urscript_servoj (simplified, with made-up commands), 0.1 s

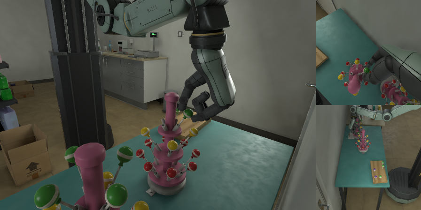R joints -4 49 52 9 -102 -20, 706 84 251, -56 -13 -82, 71 44 -55, 12, tips 20 33 149, 21 73 150, 9 54 76, -13 52 68. Torso joints 794. Base. Camera 993 -219 418, -77 54 -35, 57 82 3
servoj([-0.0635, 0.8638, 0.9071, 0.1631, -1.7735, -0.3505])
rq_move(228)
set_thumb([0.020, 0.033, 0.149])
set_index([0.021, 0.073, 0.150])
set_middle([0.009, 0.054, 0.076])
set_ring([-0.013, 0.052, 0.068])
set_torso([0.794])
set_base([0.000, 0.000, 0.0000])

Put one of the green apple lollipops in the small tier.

servoj([-0.0636, 0.8597, 0.9153, 0.1621, -1.7727, -0.3517])
rq_move(224)
set_thumb([0.019, 0.031, 0.149])
set_index([0.021, 0.074, 0.150])
set_base([0.000, 0.000, -0.0001])
